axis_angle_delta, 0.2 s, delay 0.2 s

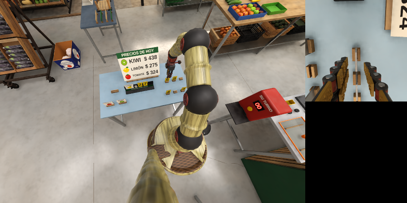R 656 -85 134, 0 0 -100, 100 8 0, 32. Camera 38 180 1012, 37 -6 -93, -16 -99 0

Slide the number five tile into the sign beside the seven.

position: 0.0 0.0 -0.6; rotation: -0.31 -0.95 0.00 0.5
